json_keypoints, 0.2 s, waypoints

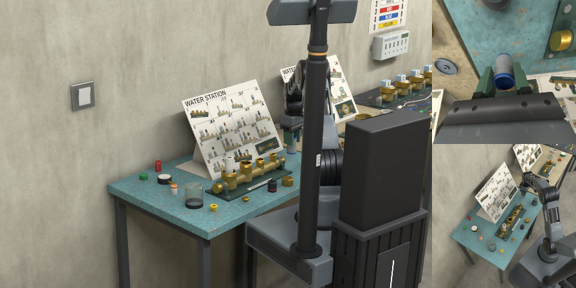R 514 -273 82, 0 0 -100, -26 96 0, 35. Camera -1162 1212 885, 78 -53 -35, -56 -83 0
{"arm": {"points": [513.4, -273.5, 201.8, 521.3, -300.1, 81.8, 506.7, -246.9, 81.7]}}

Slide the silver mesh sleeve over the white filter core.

{"arm": {"points": [503.7, -240.4, 236.7, 510.4, -264.0, 116.7, 497.7, -216.3, 116.7]}}
